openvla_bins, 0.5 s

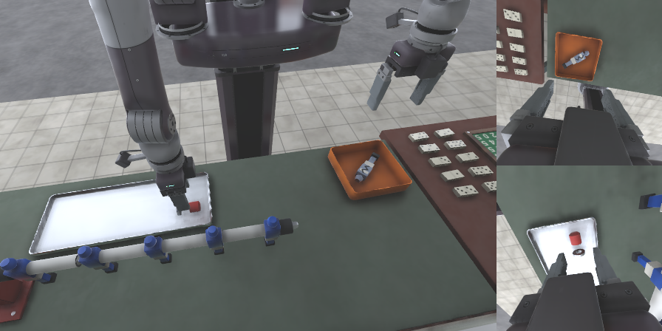R -157 70 585, 2 63 78, 18 76 -62, 52. L 326 -145 540, 2 63 78, -99 14 -9, 94. Base. Camera 1390, -2 -63 -78

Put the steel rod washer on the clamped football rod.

115 139 143 128 128 128 142 128 128 128 128 128 128 255 128 128 128
